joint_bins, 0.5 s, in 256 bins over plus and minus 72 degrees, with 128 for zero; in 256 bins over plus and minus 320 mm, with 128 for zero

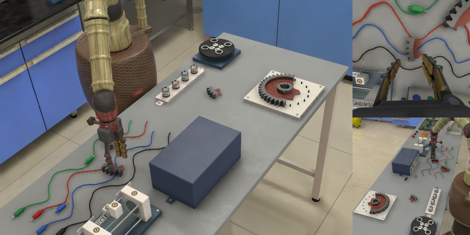R joints 29 36 29 73 0 43 -61, 613 -323 77, -1 0 -100, -53 85 0, 66. Torso joints 403. Base. Camera 1888 -787 1304, -68 40 -62, 55 83 -7

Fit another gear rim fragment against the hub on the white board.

131 133 130 127 128 122 124 51 128 128 128 128
